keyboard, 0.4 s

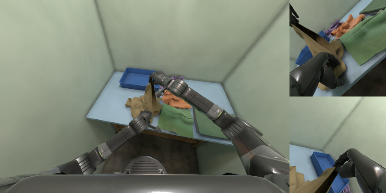R 43 438 492, -32 81 48, -45 -58 68, 0, tips 11 50 120, 21 51 124, 4 57 127, -12 50 122, -28 51 109. L 24 641 308, 3 100 9, -35 9 -93, 45, tips 15 -17 124, 21 -77 125, 4 -77 125, -13 -77 122, -28 -79 110. Base. Head 0 50. Camera 666, 0 77 64, 100 0 0

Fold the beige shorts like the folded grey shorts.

L> d1 f10 e1 index 0 1 0
